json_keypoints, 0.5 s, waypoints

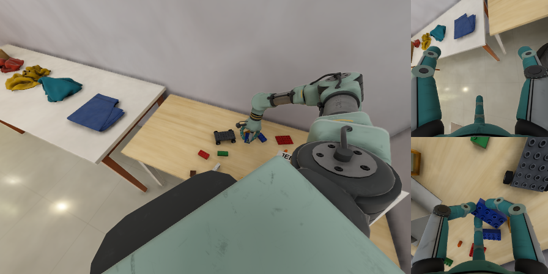R 340 -487 82, -16 17 -97, 68 -70 -24, 24, tips 0 -16 143, 21 9 145, -20 9 145. L 346 464 496, 66 -35 -66, -56 -82 -12, 142, tips 0 82 147, 71 -41 147, -71 -41 147. Base. Head -32 55. Camera 84 -38 757, 49 -30 -82, -53 -85 0
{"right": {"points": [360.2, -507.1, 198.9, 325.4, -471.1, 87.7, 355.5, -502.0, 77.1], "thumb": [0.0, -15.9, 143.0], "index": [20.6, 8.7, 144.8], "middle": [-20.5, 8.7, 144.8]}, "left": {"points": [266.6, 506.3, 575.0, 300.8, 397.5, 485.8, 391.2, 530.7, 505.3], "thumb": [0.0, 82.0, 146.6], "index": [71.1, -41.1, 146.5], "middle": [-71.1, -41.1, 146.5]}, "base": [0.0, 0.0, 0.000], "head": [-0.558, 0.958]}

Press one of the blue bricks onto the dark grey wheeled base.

{"right": {"points": [372.2, -499.8, 211.5, 338.9, -472.2, 98.6, 361.0, -490.4, 91.5], "thumb": [0.0, 0.8, 133.2], "index": [-9.8, -5.0, 125.1], "middle": [11.0, -3.9, 124.3]}, "left": {"points": [267.0, 506.0, 575.1, 301.3, 397.2, 486.0, 391.6, 530.4, 505.5]}, "base": [0.2, 0.1, 0.000]}
